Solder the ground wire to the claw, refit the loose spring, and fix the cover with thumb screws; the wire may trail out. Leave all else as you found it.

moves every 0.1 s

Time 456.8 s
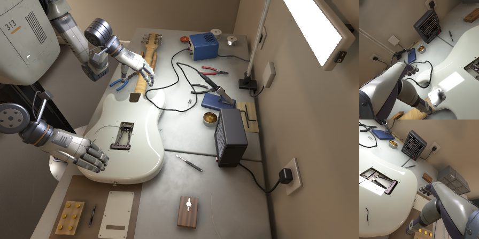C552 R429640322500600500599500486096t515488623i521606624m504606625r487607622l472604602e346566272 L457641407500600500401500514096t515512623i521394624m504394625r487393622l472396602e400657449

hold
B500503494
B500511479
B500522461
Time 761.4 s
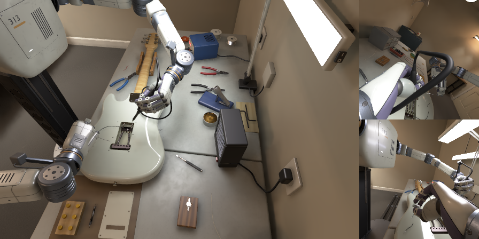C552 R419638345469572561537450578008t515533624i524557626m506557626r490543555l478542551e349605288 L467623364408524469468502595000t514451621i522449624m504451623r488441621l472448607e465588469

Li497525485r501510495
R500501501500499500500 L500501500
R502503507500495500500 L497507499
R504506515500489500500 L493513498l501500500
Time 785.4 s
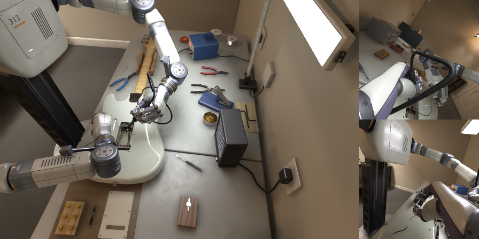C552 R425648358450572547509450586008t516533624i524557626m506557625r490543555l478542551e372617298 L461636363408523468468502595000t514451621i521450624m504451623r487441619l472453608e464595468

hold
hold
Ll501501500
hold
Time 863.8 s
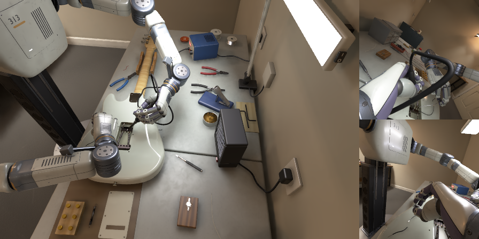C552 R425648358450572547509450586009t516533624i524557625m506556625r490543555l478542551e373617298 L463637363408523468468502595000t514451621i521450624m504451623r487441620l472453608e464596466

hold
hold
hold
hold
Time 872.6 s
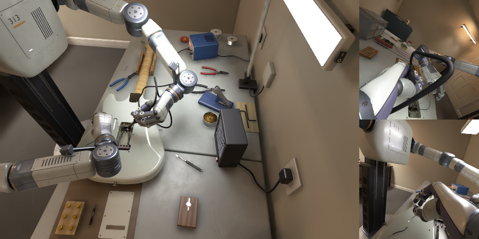C552 R425648358450572547509450586009t515533624i524557626m506557625r490543555l478542551e373617298 L462636361403524490491502600000t514451621i521450624m504451623r487441620l472453608e459599448

L499500498500503500500
L499500499500503500500
L499500499500503500500
hold
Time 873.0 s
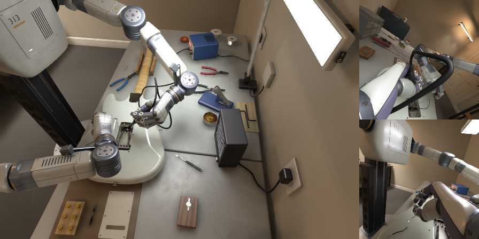C552 R425648358450572547509450586009t515533624i524557626m506557625r490543555l478542551e373617298 L462636361403524494495503600000t514451621i521450624m504451623r487441620l472453608e457600444

L500500500
hold
R500500500
hold
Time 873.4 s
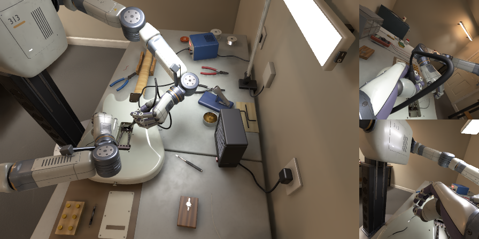C552 R425648358450572547509450586009t515533624i524557626m506557625r490543555l478542551e373617298 L462636361403524495496502600000t514451621i521450624m504451623r487441620l472453608e457600443

hold
hold
L499501500
L499502500
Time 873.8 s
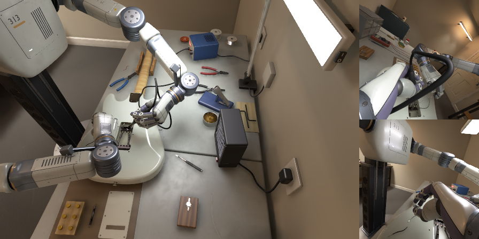C552 R425648358450572548509450586009t515533624i524557626m506557625r490543555l478542551e373617298 L462636361403524495496502600000t514451621i521450624m504451623r487441620l472453608e457600443

L499503500
L500502499
hold
L499501498e498506499
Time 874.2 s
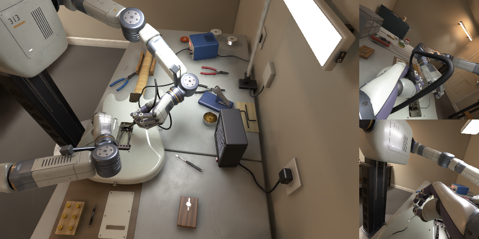C552 R425648358450572547509450586009t515533624i524557626m506557625r490543555l478542551e373617298 L462637361403524495496502600000t514451621i521450624m504451623r487441620l472453608e456601443

L499501498e498507499
L500500498e498507499
L501499498
hold
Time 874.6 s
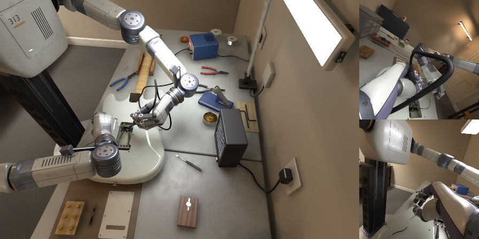C552 R425648358450572547509450586009t515533624i524557626m506557625r490543555l478542551e373617298 L461637360403524495496502600000t514451621i521450624m504451623r487441620l472453608e455603442

hold
hold
L500501500
L500502500
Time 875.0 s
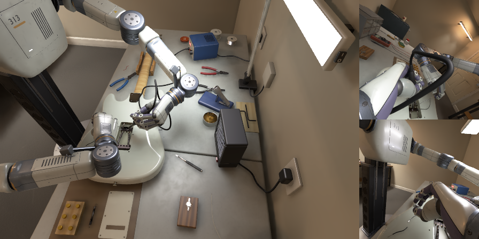C552 R425648358450572547509450586009t515533624i524557626m506557625r490543555l478542551e373617298 L461637360403524495496502600000t514451621i521450624m504451623r487441620l472453608e455603442

hold
hold
hold
hold
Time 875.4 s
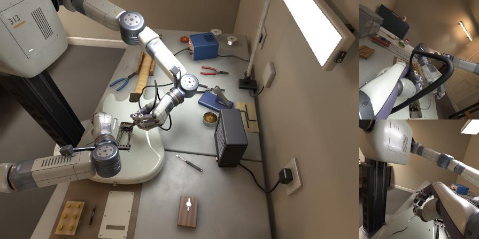C552 R425648358450572547509450586009t515533624i524557626m506557625r490543555l478542551e373617298 L461637360403524495496502600000t514451621i521450624m504451623r487441620l472453608e455603442

hold
hold
hold
hold
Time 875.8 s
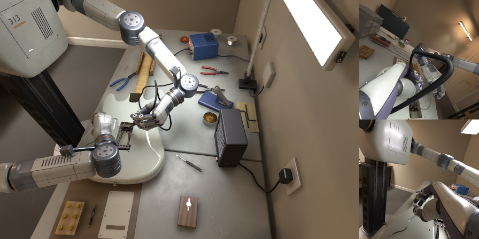C552 R425648358450572547509450586009t515533624i524557626m506557625r490543555l478542551e373617298 L461637360403524495496502600000t514451621i521450624m504451623r487441620l472453608e455603442

hold
hold
hold
hold
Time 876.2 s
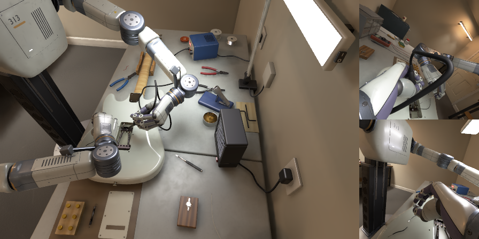C552 R425648358450572547509450586009t515533624i524557626m506557625r490543555l478542551e373617298 L461637360403524495496502600000t514451621i521450624m504451623r487441620l472453608e455603442

hold
hold
L499499500
L499497501
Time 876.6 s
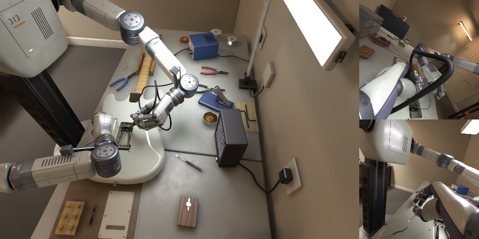C552 R425648358450572547509450586009t515533624i524557626m506557625r490543555l478542551e373617298 L461637360403524495496502600000t514451621i521450624m504451623r487441620l472453608e455603442

L500496501
L501497502
L500498503
L500499503
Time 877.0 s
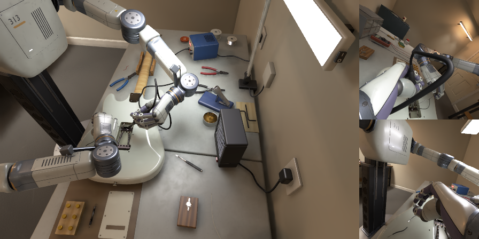C552 R425648358450572548509450586009t515533624i524557626m506557625r490543555l478542551e373617298 L462636361403524495495502600000t514451621i521450624m504451623r487441620l472453608e456602444

L500500503
L500502501
L500503501
L499503500
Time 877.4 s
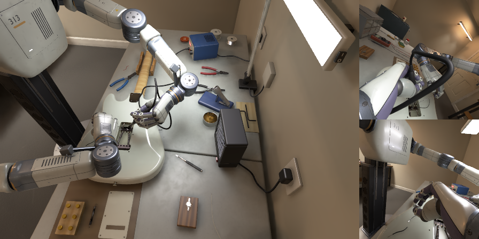C552 R425648358450572547509450586009t515533624i524557626m506557625r490543555l478542551e373617298 L461637361403524495496502600000t514451621i521450624m504451623r487441620l472453608e456602444

L500502500
hold
L500501500
hold
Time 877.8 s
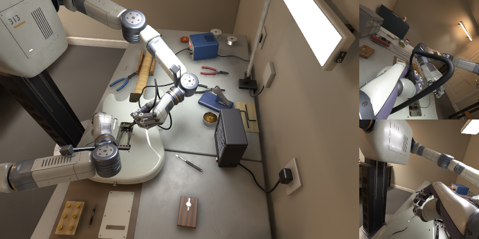C552 R425648358450572547509450586009t515533624i524557626m506557625r490543555l478542551e373617298 L462637361403524495495502600000t514451621i521450624m504451623r487441620l472453608e456603444

hold
hold
L499500499
L499500498
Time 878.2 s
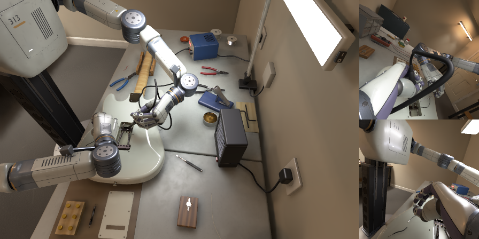C552 R425648358450572547509450586009t515533624i524557626m506557625r490543555l478542551e373617298 L461637361403524495496502600000t514451621i521450624m504451623r487441620l472453608e456603444

hold
L500500498
L500500498
hold
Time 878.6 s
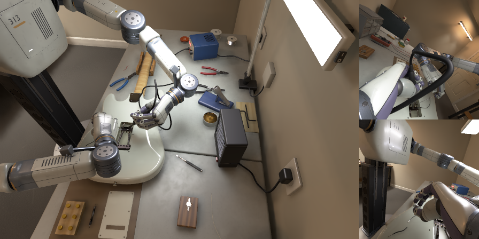C552 R425648358450572547509450586009t515533624i524557626m506557625r490543555l478542551e373617298 L461637361403524495496502600000t514451621i521450624m504451623r487441620l472453608e456603443

L500500499
L500500499
hold
hold
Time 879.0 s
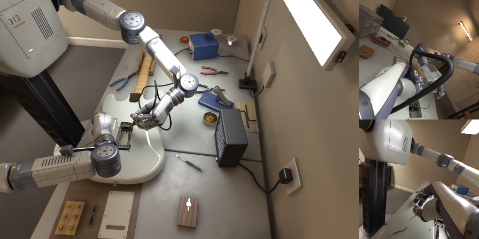C552 R425648358450572547509450586009t515533624i524557626m506557625r490543555l478542551e373617298 L461637360403524495496502600000t514451621i521450624m504451623r487441620l472453608e455603442

hold
hold
hold
hold
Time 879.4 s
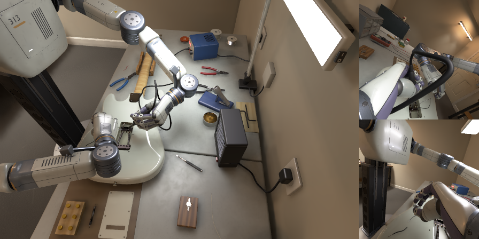C552 R425648358450572547509450586009t515533624i524557626m506557625r490543555l478542551e373617298 L461637360403524495496502600000t514451621i521450624m504451623r487441620l472453608e455603442

L500499500
L500498501
hold
L500498500
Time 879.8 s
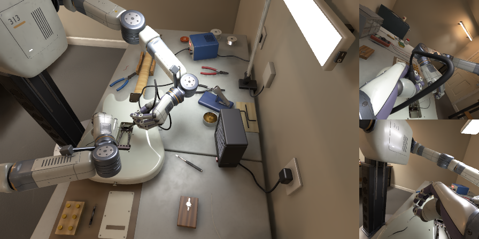C552 R425648358450572548509450586009t515533624i524557626m506557625r490543555l478542551e373617298 L461637360403524495496502600000t514451621i521450624m504451623r487441620l472453608e456603443

L500498499
L500498498
hold
L499499499
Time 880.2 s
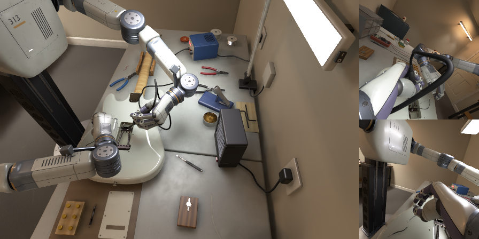C552 R425648358450572547509450586009t515533624i524557626m506557625r490543555l478542551e373617298 L461636360403524495496502600000t514451621i521450624m504451623r487441620l472453608e456603442

hold
hold
hold
L501500500
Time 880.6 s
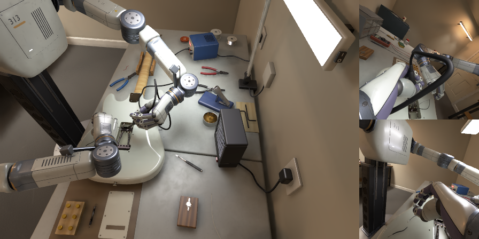C552 R425648358450572547509450586009t515533624i524557626m506557625r490543555l478542551e373617298 L461636360403524495496502600000t514451621i521450624m504451623r487441620l472453608e456602443

hold
L501501500
hold
L500502500
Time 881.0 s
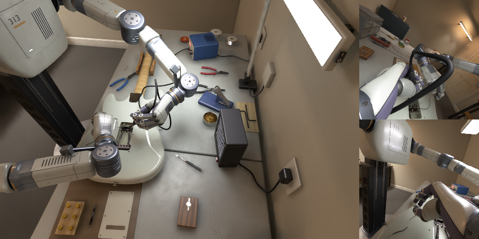C552 R425648358450572547509450586009t515533624i524557626m506557625r490543555l478542551e373617298 L462637360403524495496502600000t514451621i521450624m504451623r487441620l472453608e455603442

hold
Rt502511497i499493498m500494497
L500501500
hold
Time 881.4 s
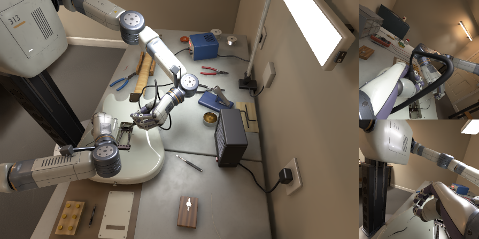C552 R425648358450572547509450586008t516533624i524557626m506556625r490543555l478542551e373617298 L462637360403524495496502600000t514451621i521450624m504451623r487441620l472453608e455603442

hold
hold
hold
hold
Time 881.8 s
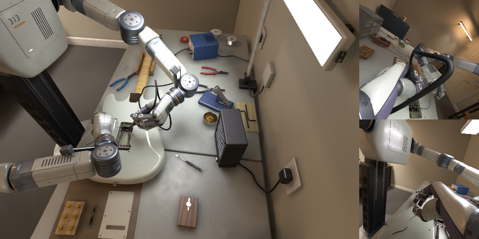C552 R425648358450572547509450586008t516533624i525557626m506556625r490543555l478542551e373617298 L462637360403524495496502600000t514451621i521450624m504451623r487441620l472453608e455603442

hold
hold
hold
hold
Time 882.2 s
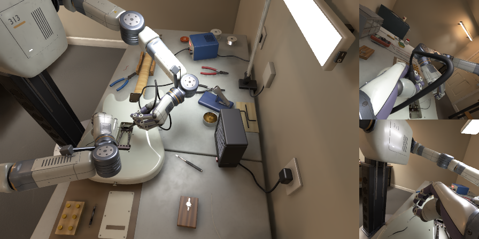C552 R425648358450572547509450586008t516533624i525557626m506556625r490543555l478542551e373617298 L462637360403524495496502600000t514451621i521450624m504451623r487441620l472453608e455603442

hold
hold
hold
hold
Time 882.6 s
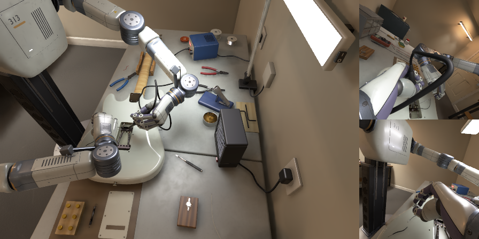C552 R425648358450572547509450586008t516533624i525557626m506556625r490543555l478542551e373617298 L462637360403524495496502600000t514451621i521450624m504451623r487441620l472453608e455603442

hold
hold
L500501500
hold
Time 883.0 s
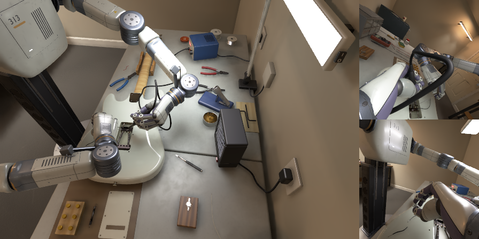C552 R425648358450572547509450586008t516533624i525557626m506556625r490543555l478542551e373617298 L462637360403524495496502600000t514451621i521450624m504451623r487441620l472453608e455603442

hold
hold
hold
hold
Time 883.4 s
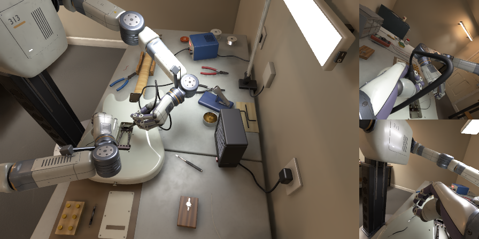C552 R425648358450572547509450586008t516533624i525557626m506556625r490543555l478542551e373617298 L462637360403524495496502600000t514451621i521450624m504451623r487441620l472453608e455603441

hold
L500501500
hold
hold
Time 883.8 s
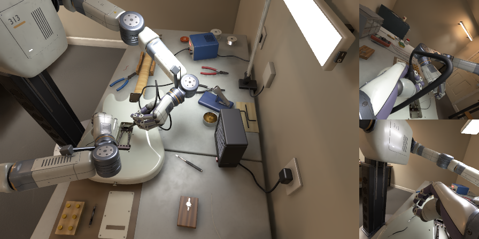C552 R425648358450572547509450586008t516533624i525557626m506556625r490543555l478542551e373617298 L462637360403524495495502600000t514451621i521450624m504451623r487441620l472453608e455603441

hold
hold
hold
hold
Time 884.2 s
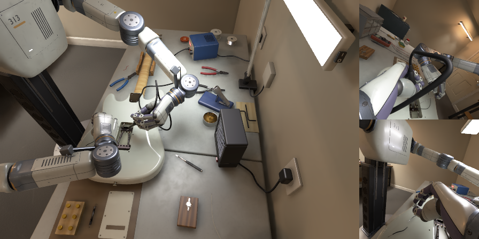C552 R425648358450572547509450586008t516533624i525557626m506556625r490543555l478542551e373617298 L462637360403524495496502600000t514451621i521450624m504451623r487441620l472453608e455603441

hold
hold
hold
hold
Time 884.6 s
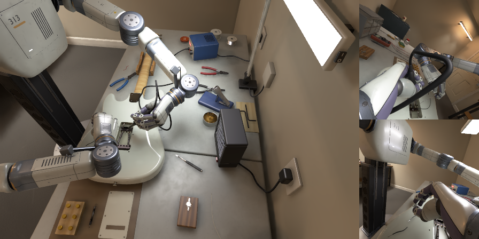C552 R425648358450572547509450586008t516533624i525557626m506556625r490543555l478542551e373617298 L462637360403524495496502600000t514451621i521450624m504451623r487441620l472453608e455603441

R502502501
R505505503
R506506504
R506506503
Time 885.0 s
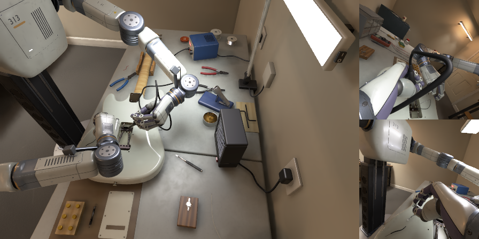C552 R426650359450572548509450586008t516533624i525557626m506556625r490543555l478542551e374618299 L462637360403524495496502600000t514451621i521450624m504451623r487441620l472453608e455603441

R505504502
R504503501
R503502501
R502502501
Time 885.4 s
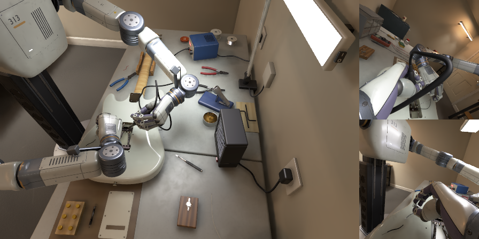C552 R428651360450572547509450586008t516533624i525556626m506556625r490543555l478542551e376619300 L462637360403524495496502600000t514451621i521450624m504451623r487441620l472453608e455603441

R502502501
R502502501
R502501500
Rt500511497m500495498
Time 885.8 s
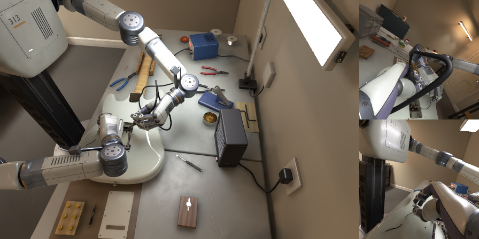C552 R429652360450572547509450586008t516533624i525557626m506556625r490543555l478542551e376619300 L462637360403524495496502600000t514451621i521450624m504451623r487441620l472453608e455603441

hold
hold
hold
hold
